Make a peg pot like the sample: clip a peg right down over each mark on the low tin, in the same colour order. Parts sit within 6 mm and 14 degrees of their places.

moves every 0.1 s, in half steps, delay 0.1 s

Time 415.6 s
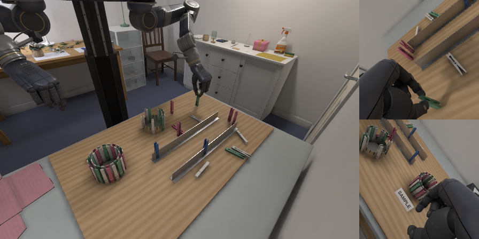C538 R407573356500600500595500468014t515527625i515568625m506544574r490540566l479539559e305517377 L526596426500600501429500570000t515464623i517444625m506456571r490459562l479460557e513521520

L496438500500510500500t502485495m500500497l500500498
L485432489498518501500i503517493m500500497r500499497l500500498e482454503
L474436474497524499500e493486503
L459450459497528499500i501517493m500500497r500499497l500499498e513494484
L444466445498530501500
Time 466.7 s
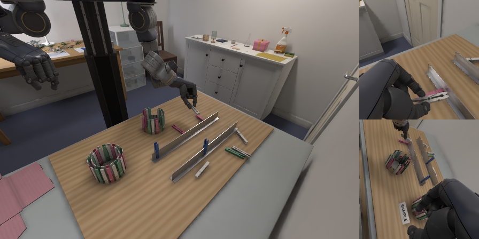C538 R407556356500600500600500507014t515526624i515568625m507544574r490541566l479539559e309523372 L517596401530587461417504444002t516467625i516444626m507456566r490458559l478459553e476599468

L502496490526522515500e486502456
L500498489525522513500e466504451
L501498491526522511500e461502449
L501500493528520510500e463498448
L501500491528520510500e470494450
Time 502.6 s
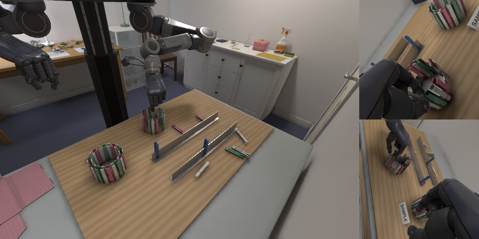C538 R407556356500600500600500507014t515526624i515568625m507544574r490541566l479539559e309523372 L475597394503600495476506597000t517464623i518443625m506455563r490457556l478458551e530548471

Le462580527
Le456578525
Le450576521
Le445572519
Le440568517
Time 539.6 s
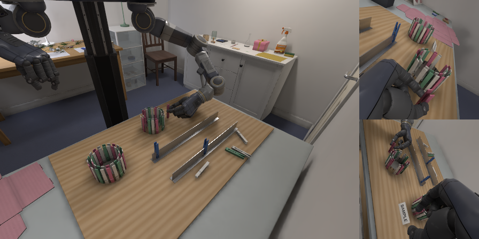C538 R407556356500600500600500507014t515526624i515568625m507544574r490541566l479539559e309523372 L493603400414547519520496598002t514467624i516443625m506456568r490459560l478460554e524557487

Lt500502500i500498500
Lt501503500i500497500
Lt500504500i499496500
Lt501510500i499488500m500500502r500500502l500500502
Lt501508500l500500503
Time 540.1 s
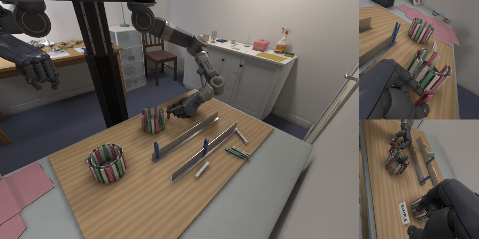C538 R407556356500600500600500507014t515526624i515568625m507544574r490541566l479539559e309523372 L493603400414547519520496598007t514470624i516440625m506456568r490459560l478460554e524557487

Lt501505500m500500502
Lm500500502r500500502l500500502
Lm500500502
Lm500500502r500500502l500500501
L501498502m500500502r500500502
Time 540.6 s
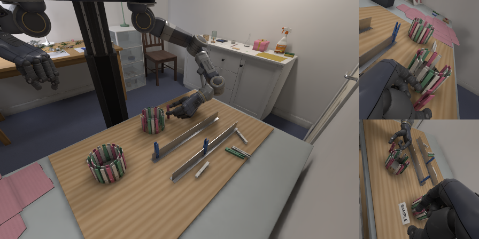C538 R407556356500600500600500507014t515526624i515568625m507544574r490541566l479539559e309523372 L493603400414547519520496598021t515478624i515429625m506456571r490459563l478460558e524557487

L508494499m500500502l501500501
L516490497t500496500i500504500m500500502r500501502l501501501
L521488498i500504499r500501501
L523484497i500503500m500500501l500501501
L514476498t500497499i500503499
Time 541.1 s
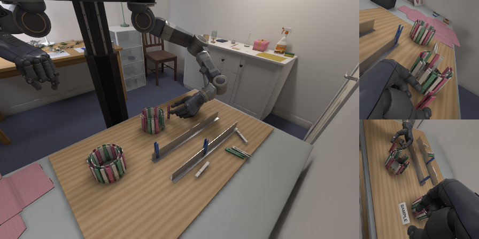C538 R407556356500600500600500507014t515526624i515568625m507544574r490541566l479539559e309523372 L497601399414547519520496598016t515475624i515432625m506457574r490460566l479461559e525555485

L503468501t501493499i501507499m500500498r500500498l500500498
L498454501t500499500i500501500m500500501r499500500l501500500
L496442502499500498500t500496499i500504499m500500499r500500499l500500499e504486509
L494448502499500494500t499503501i499497501m500500501r500500501l500500501e503486512
L494462502497502488500t500503501
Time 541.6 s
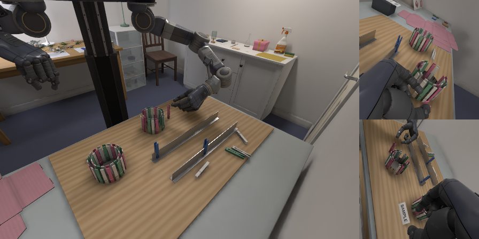C538 R407556356500600500600500507014t515526624i515568625m507544574r490541566l479539559e309523372 L498591399414548519520496598009t515470624i516436625m506457574r490460565l479461559e526552487

L493478503495502478500
L491490504493502473500
L488494503491502469500t500501500
L486494504491504465500
L484494504491504463500e504460516
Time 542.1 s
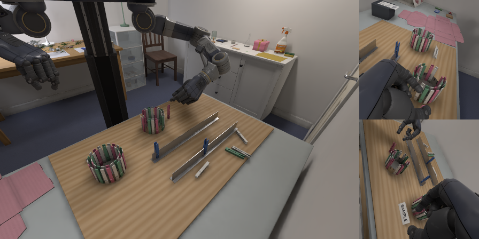C538 R407556356500600500600500507014t515526624i515568625m507544574r490541566l479539559e309523372 L496586399429568518521497598014t515473625i515433626m506457574r490460566l479461559e527544492

L484494504489502463500e503460516
L484496504489502463500e502460514
L485496506491502463500
L485496506491504463500
L484498504490504465500
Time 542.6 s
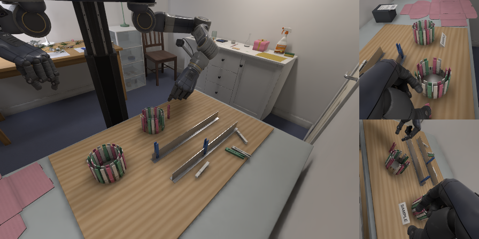C538 R407556356500600500600500507014t515526624i515568625m507544574r490541566l479539559e309523372 L494586400455588512523498597014t515474625i515433626m506457574r490460566l479461559e528535496

L484498504490502465500
L484496504489502463500
L486498504490504465500
L487500505491504469500e501450487
L491498504492502477500e500458489
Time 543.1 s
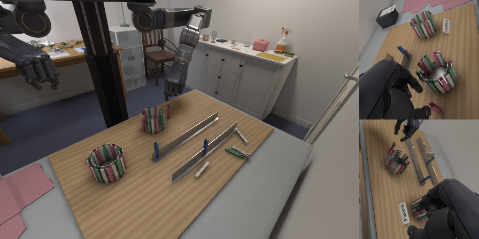C538 R407556356500600500600500507014t515526624i515568625m507544574r490541566l479539559e309523372 L491586400488599504525499597014t515474625i515433626m506457574r490460566l479461559e528522497

L493498503496500484500
L494500502497500493500
hold
hold
hold
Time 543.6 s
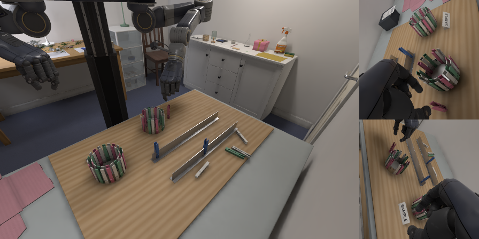C538 R407556356500600500600500507014t515526624i515568625m507544574r490541566l479539559e309523372 L490586401500600500526500597014t515474625i515433626m506457574r490460566l479461559e528516495

hold
L503518503500490500500
L508538503500484500500
L505544502500488500500
L501540502t500495500i500505500
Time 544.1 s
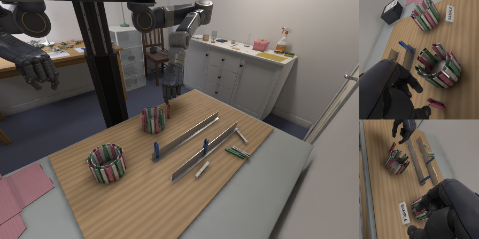C538 R407556356500600500600500507014t515526624i515568625m507544574r490541566l479539559e309523372 L491592401500600500519500598014t515474625i515433626m506457574r490460566l479461559e528519495

L498532501t500494500i500506500
L498520501i501506500e504508494
L499510503t500495500i501506500e502500495
Lt500495500i501506500e500500496
Lt500495500i501506500
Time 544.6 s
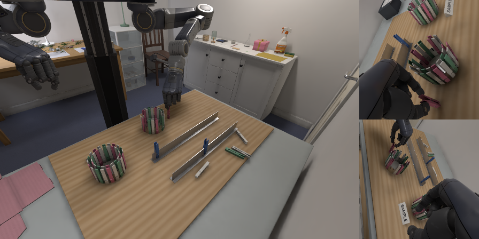C538 R407556356500600500600500507014t515526624i515568625m507544574r490541566l479539559e309522372 L491598401500600500518500598003t515467625i516441626m506457574r490460566l479461560e529524494

Lt500497499i500505499
Lt501490496i502511495m500500498r500500498l500500498
L499496503t502483494i503517493m500500497r500500497l501500497
L499486503t502481493i503517493m500500497r500500497
L498470501500502500500m500500497r500500497l501499497
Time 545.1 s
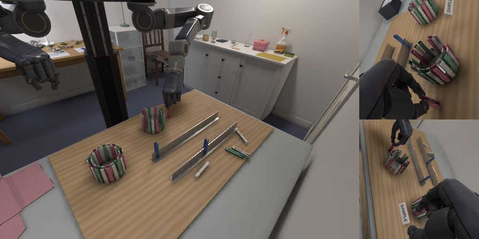C538 R407556356500600500600500507014t515526624i515568625m507544574r490541566l479539559e309523372 L491597401500600500518500598000t515464624i517445625m506457572r490460563l479461557e529524494

L498450501500506500500m500500497r500500497
L498438501500512500500m500500497r500500497l500500498
L499434498500520500500m500500497r500500497l500500498
L498438496498526501500
L496450491498532501500t503486495m500500497r500499498l500499498
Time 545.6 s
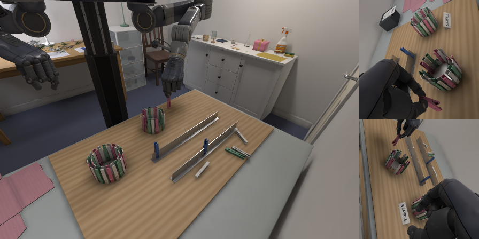C538 R407556356500600500600500507014t515526624i515568625m507544574r490541566l479539559e309523372 L491583400501600500530500596000t515462623i517446625m506456567r490460559l479460554e527514495

L495466487499534503500
L493482483499536503500
L493494483498536501500m500499498r499499499l500499499
L493500483498536501500e513532460
L493500483498536501500e512524462
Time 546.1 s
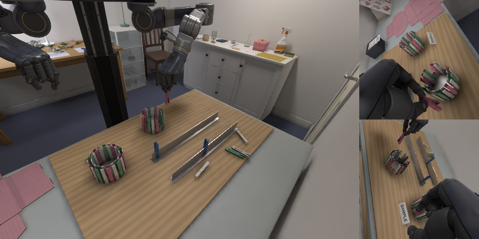C538 R407556356500600500600500507014t515526624i515568625m507544574r490541566l479539559e309522372 L490576395499600499562502579000t515462623i517446625m507455563r490458557l478459552e530522489

L493500483498536501500r500499499
L493498483498534501500
L495498483501534502500
L495500483501536502500e507514445
L493500483498536501500e504512448
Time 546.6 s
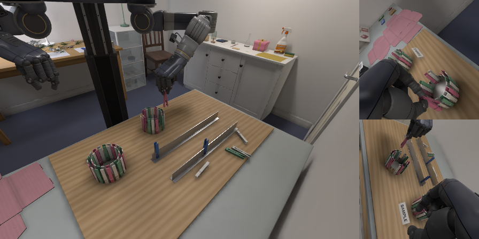C538 R407556356500600500600500507014t515526624i515568625m507544574r490541566l479539559e309523372 L488576391497600499583503556000t515462623i517446625m507455563r490458556l478459551e532527479

L493500483498534501500e502510449
L493500483500532500500
L494500485500530500500
L495498489498522501500
L498498494500514500500
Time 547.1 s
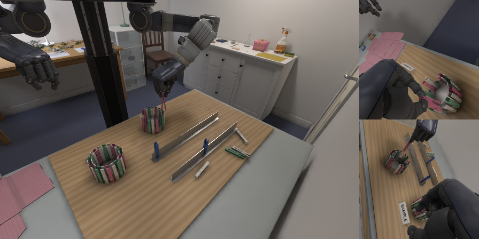C538 R407556356500600500600500507014t515526624i515568625m507544574r490541566l479539559e309522372 L486577386495600499596505528000t515462623i517446625m507455563r490458556l478459551e533530466

L500498500500508500500
hold
L499500503t504485495r500499499
hold
hold
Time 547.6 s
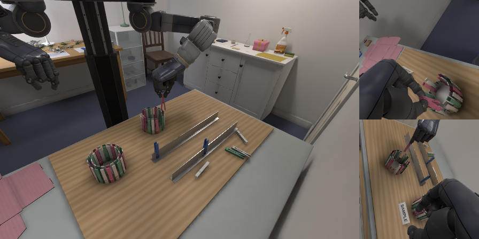C538 R407556356500600500600500507014t515526624i515568625m507544574r490541566l479539559e309522372 L486576385495600499597505523000t516462623i517446625m507455563r490457556l478459551e533531463

hold
hold
L501500502
hold
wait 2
L503500503499496503500
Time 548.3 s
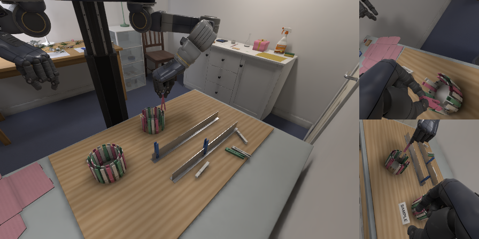C538 R407556356500600500600500507014t515526624i515568625m507544574r490541566l479539559e309522372 L487577385495600499597505523000t516461624i517446625m507455563r490457556l478459551e533531463

L506502504499492503500
L506514504499494503500
L502528504e499514503
L496538502e498514496
L493542499e498518494
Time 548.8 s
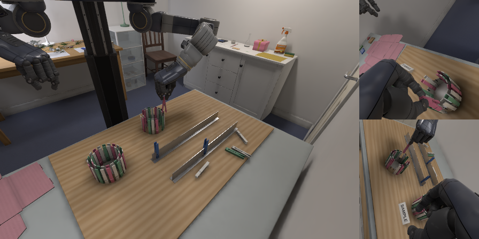C538 R407556356500600500600500507014t515526624i515568625m507544574r490541566l479539559e309523372 L488580385493600498596507527000t516461624i517446625m507455563r490457556l478459551e533533465

L494544501e497520493
L496544502499502498500
L501544502
L501540502500502500500
L499530503
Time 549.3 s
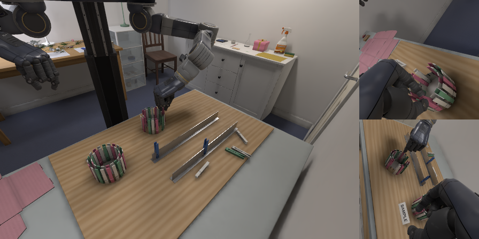C538 R407556356500600500600500507014t515526624i515568625m507544574r490541566l479539559e309523372 L487593385494600498596506526000t516461624i517446625m507455563r490457556l478459551e532539464

L498520501t502489496i501511496
L500510500t501496499i501504499
L499504503t500501500i500499500
Lt500501500i500499500
Lt500501499i500499499
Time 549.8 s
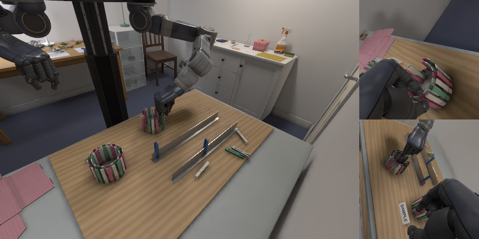C538 R407556356500600500600500507014t515526624i515568625m507544574r490541566l479539559e309523372 L487597385494600498596507526001t516464624i517442626m507455563r490457556l478459551e531542464

L500500500t501502499i500498499
L500496500t500508500i499492499m500500502r500502504l500501502
L499482503t500509501i499490500m500501507l501502505
L501466502t499506501i499493501m500501505r500502507l501502505e504478498
L513460495497496499500t499502500i499498500r500500504l500500502e504474500
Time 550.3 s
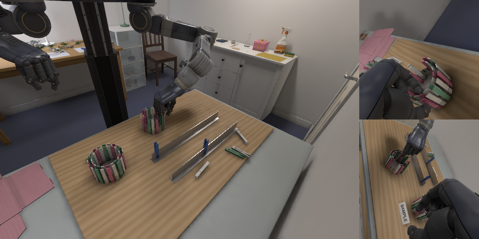C538 R407556356500600500600500507014t515526624i515568625m507544574r490541566l479539559e309523372 L487595385494600498596507526014t516473624i516433625m507456568r490459560l479460555e532540464

L529462488497490499500i500501500m500501504r500500503l500500502e503482503
L550476479495482498500i500501500r500500502l501501502e502490506
L566492470492478497500r500500502l501501503e501496508
L578504463491474495500m500500502r500500502l500500502e500502504
L583512460491472495500m500499502e498508496
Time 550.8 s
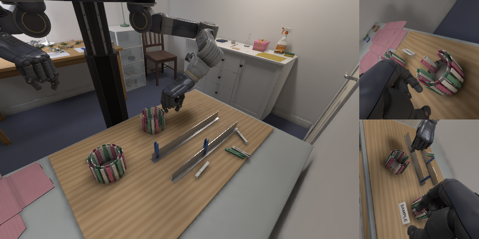C538 R407556356500600500600500507014t515526624i515568625m507544574r490541566l479539559e309523372 L497589380496600494593506537014t515474624i515432625m507458572r490459564l479461558e532537466

L585514460491472495500r500501501e498510494
L585514460491472493500e498508490
L585514460490472491500e498508486
L585514460492470491500e498504481
L585512460492470492500e497504477
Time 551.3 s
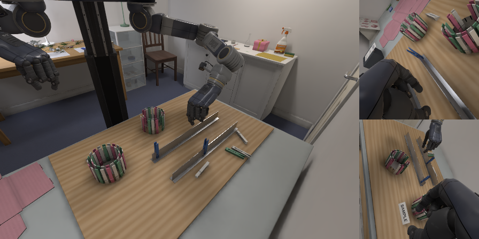C538 R407556356500600500600500507014t515526624i515568625m507544574r490541566l479539559e309523372 L521593368504599485580506560014t515474624i515432625m507457574r490460566l478461559e532540464

L582512459492472491500e495506474
L577512461492474491500e496506469
L568512467494476492500e495504467
L554508473495480493500e495502472
L536504483496486495500
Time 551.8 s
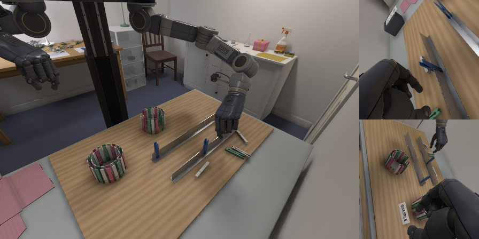C538 R407556356500600500600500507014t515526624i515568625m507544574r490541566l479539559e309523372 L544597356515597482562505578014t515474624i515432625m507457574r490460566l478461559e531541457

L517502493
hold
hold
hold
hold
hold
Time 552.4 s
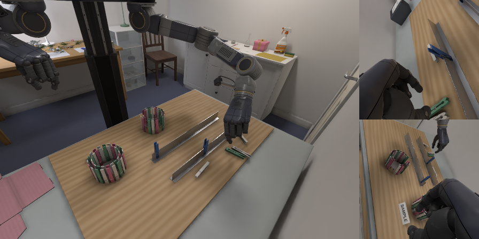C538 R407556356500600500600500507014t515526624i515568625m507544574r490541566l479539559e309523372 L549598354518597481557505582014t515474624i515432625m507457574r490460566l478461559e530541454

L498496501
hold
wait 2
L498538501i500501500
L500572500t500495499i500506499m500500499r500500499l500500499
L498568501t500498500i500503500m499500500r500499500l501500500
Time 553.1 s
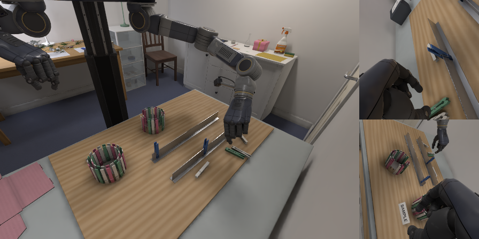C538 R407556356500600500600500507014t515526624i515568625m507544574r490541566l479539559e309522372 L549601354519596481557505582014t515474624i515432625m507457574r490460566l478461559e530543454

L501544502i500502500
L499524503t501495499i501505498m500500498r500500498l500500499
L499512503t500501500i500501500m500500501r500501500l500500501
L496506502t500497499i500504499m500500499r500500499l500500499
L496504502502500499500t500496499i500505499m500500497r500500497l501500497
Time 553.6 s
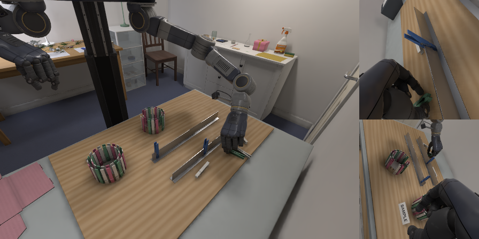C538 R407556356500600500600500507014t515526624i515568625m507544574r490541566l479539559e309522372 L550612353518596481557505582006t515469623i516439624m506457573r490460565l479461559e527550452

Ll501500497
Lt501498500i500501500m500500497r500500497l501500497
Lt501497500i500502500m500500497r500500497l500500498
Lm500500497l500500498
L498500501t501496499i501503499m500500497r500499497l500499498e501494497
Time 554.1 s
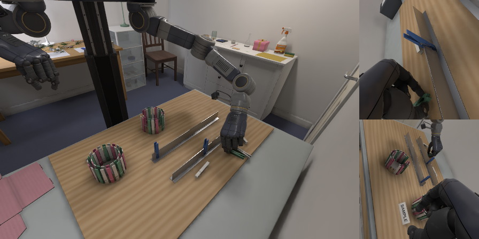C538 R407556356500600500600500507014t515526624i515568625m507544574r490541566l479539559e309523372 L550612353519597482557504582003t515467623i516442624m506457569r491460561l479461555e527549451

L498496501t501495499i501504499m500500497
L498492501m500499498l500499498
L498488501t501497500i500502500m500499498r499499499l500499499
L496482500t500499500i499500500m500499500
L496476500i499501500m500500502r499499501l500500501
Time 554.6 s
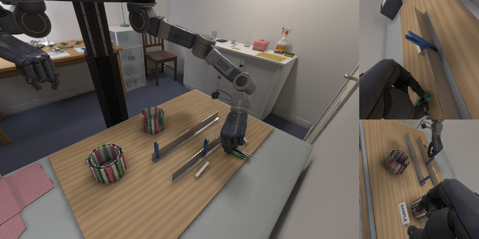C538 R407556356500600500600500507014t515526624i515568625m507544574r490541566l479539559e309523372 L549611353519597482557504582003t515467623i516442625m506456564r490459558l479459552e528548451

L498466501i500502500r500500502l500500502
L498458501m500500502
L498448501t500498500m500500502
L497442503i500503499r500500501e508470503
L487446516500504500500t500497500l501501501e510468518
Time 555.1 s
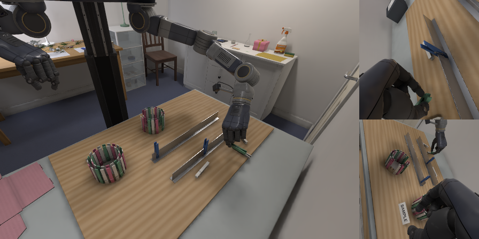C538 R407556356500600500600500507014t515526624i515568625m507544574r490541566l479539559e309523372 L549600353519597482557504582003t515467624i516442625m507456567r490459560l478459554e530542453

L474460531500510500500e510478533
L456480549498516501500e511494545
L442496564500522500500t500496499i500503499
L434504574500526500500
L427506579501528502500i500504499e498514566
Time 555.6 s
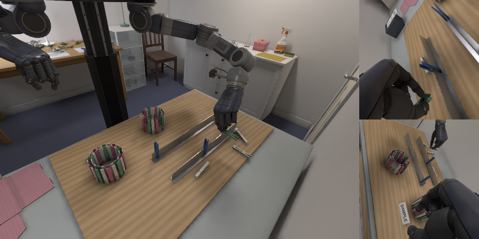C538 R407556356500600500600500507014t515526624i515568625m507544574r490541566l479539559e309523372 L540593362517596480567504575003t515467624i516442625m507456568r490459560l479460555e532539465

L426506581501528502500t501496499i501505499e495506570
L426506581500528500500t501495499m500500499r500500499l500499499e491508567
L426506581501530502500t501493498i501506498m500500498r500499498l500499498e487514562
L426506581501530502500t501492498i501507498m500500497e485512561
L431506577501526502500r500499498l500499498e484508550
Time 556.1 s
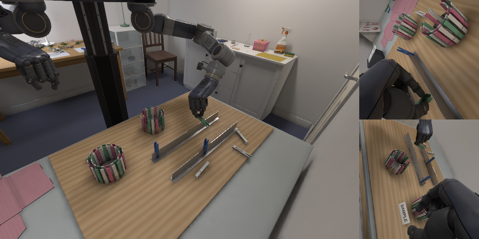C538 R407556356500600500600500507014t515526624i515568625m507544574r490541566l479539559e309523372 L520595384511596476584504554002t515466624i516443625m507456567r490458560l478459554e530542484

L437506568501524502500r500499498e485506546
L451520553502516499500m500499499
L464534539502508499500t500500502i500499502m500501510r500502508l501503507
L470538532501506502500
L474536531501506502500t500498501i500502501
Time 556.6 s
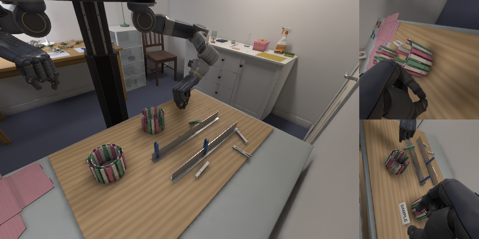C538 R407556356500600500600500507014t515526624i515568625m507544574r490541566l479539559e309523372 L505600401506596475592504538000t515461623i517447625m507456567r490458559l479460554e525545497

L483522520i500502500l500500502
Lt500494498i500506498m500499499l500499500
Lt501490497i502510497m500500497r500500497l500500498
Lt500493498i501507498m500500497l501500497
L498492501503498501500t500496499i500504499l501500498
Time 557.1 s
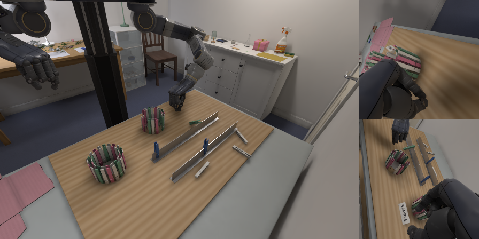C538 R407556356500600500600500507014t515526624i515568625m507544574r490541566l479539559e309523372 L501605405505597475593505536000t515459624i517448626m507456573r490459565l479461559e523549500

L498474501508492503500t500501500i499498500m499500500r500500501l501500500
L505458496513486505500t500508500i499490500m500500502r500500502l500500502
L518448481519480509500t500511500i498484501m500500503
L532452467523476512500i499489499r500500502e530456448
L549474451523474514500l500500501e528470434
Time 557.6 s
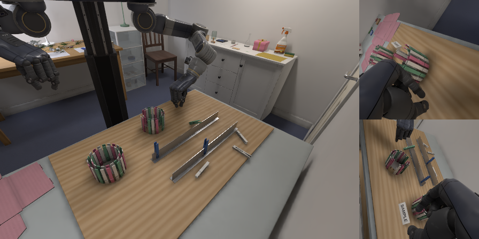C538 R407556356500600500600500507014t515526624i515568625m507544574r490541566l479539559e309523372 L503597403503599485589505546003t515466625i516441626m506457573r490460564l479461558e526543496

L560494442522474517500e524486423
L563502439522474517500e519492416
L559502445520476516500e512496421
L545502457514480512500e507498439
L528500473508486508500
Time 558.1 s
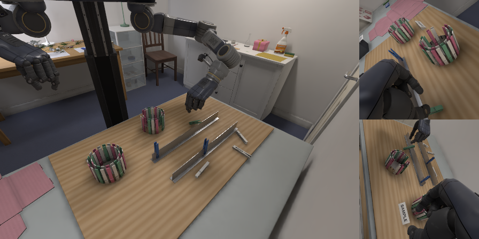C538 R407556355500600500600500507014t515526624i515568625m507544574r490541566l479539559e309523372 L519594387487599507573505568010t515471625i515436625m506457574r490460566l479461559e532538473

L513498490503494503500
hold
hold
hold
L498532501
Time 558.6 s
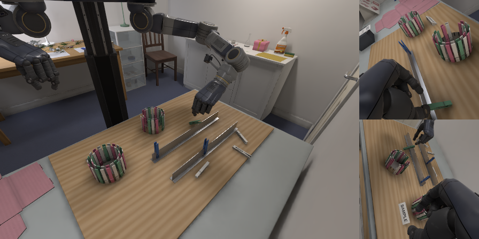C538 R407556356500600500600500507014t515526624i515568625m507544574r490541566l479539559e309523372 L522594385484598509570505571010t515471625i515436625m506457574r490460566l479461559e532538471

L499562503
L499558503e494528492
L501536502e497514493
L498518501e498508494
L498510501
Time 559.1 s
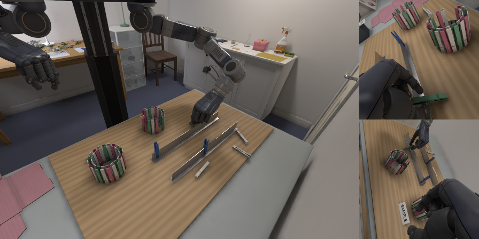C538 R407556356500600500600500507014t515526624i515568625m507544574r490541566l479539559e309523372 L522606385484598509570505571010t515471625i515436625m506457574r490460566l479461559e531544470

hold
hold
Lt500494500i500503501
hold
Lt500494500i500505500
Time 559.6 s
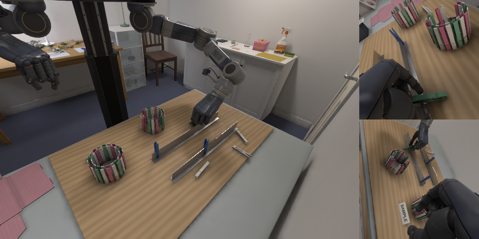C538 R407556356500600500600500507014t515526624i515568625m507544574r490541566l479539559e309523372 L522607385484598509570505571009t515470625i515436626m506457574r490460566l479461559e531545469

Lt500494500i501508500
Lt500494500
Lt500496500i501506500
Lt501495498i501506498m500500499
Lt501491496i502511495m500500497r500500497l500499498
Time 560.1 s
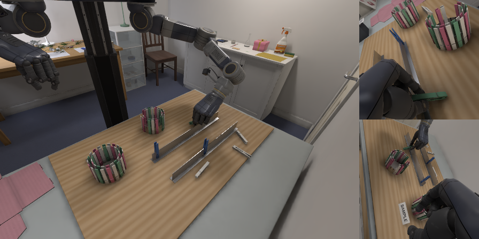C538 R407556356500600500600500507014t515526624i515568625m507544574r490541566l479539559e309523372 L522607385485598509570505571000t515463626i516442627m506457574r490460566l479461559e531544469

Lt501488495i502512495l501500497
L497496503i501510496m500500497r500500497l501500497
L495490504t501489496m500500497r500500497l501500498
L494484507m500500497l500500498
L494482507t502490497m500500497r500500497l500500498
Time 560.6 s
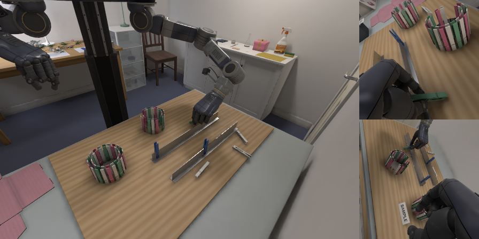C538 R407556356500600500600500507014t515526624i515568625m507544574r490541566l479539559e309523372 L521606385485598509570505571000t515463624i516443626m506456570r490460561l479461556e531544470

L493488505497496497500
L493494505493492494500m500500497r500499497l500499498
L492496508491488489500
L489494509487484484500m500500497r499499498l500499498e497490549
L486494508482480479500
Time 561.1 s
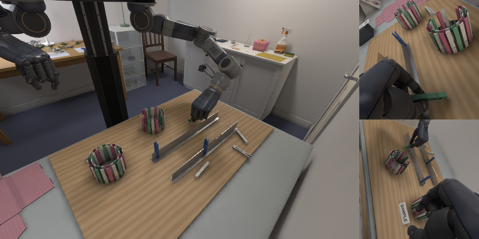C538 R407556356500600500600500507014t515526624i515568625m507544574r490541566l479539559e309523372 L520604386489599504566505575000t515463624i516444626m506456566r491459558l479460553e531543476

L486494508484478477500
L484494509484480477500m500499498r500499499l500499499
L486494508485480476500
L486496508485478476500
L484496509487478475500
